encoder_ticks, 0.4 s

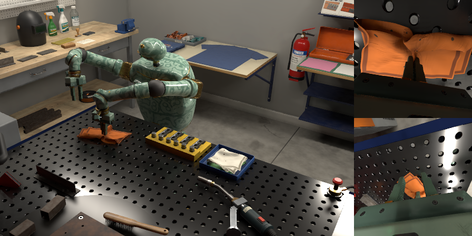R joints 143 60 -105 108 -102 104 -76, 524 -277 152, 17 17 -97, -99 0 -17, 40. L joints 127 -3 -114 71 143 -89 103, 561 -48 19, 0 -1 -100, 20 -98 1, 3. Torso joints 170. Base. Camera 1786 1235 1026, -74 -49 -47, -56 83 1
3672,2734,850,3273,887,3233,1178,40,3492,2018,756,2858,3680,1040,3223,3,170,0,0,2048

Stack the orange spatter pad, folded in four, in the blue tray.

3672,2734,849,3273,887,3233,1178,40,3518,2023,773,2853,3718,1000,3221,0,170,0,0,2048
